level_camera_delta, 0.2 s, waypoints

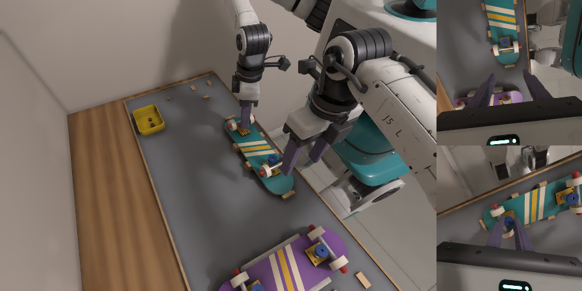R 73 497 482, 0 100 0, -7 0 -100, 24. L 178 415 269, 0 100 0, 90 0 43, 70. Base. Camera 588, -2 79 61, 100 2 0

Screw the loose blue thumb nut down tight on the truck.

R500500500500505500515 L500500500 B500500500
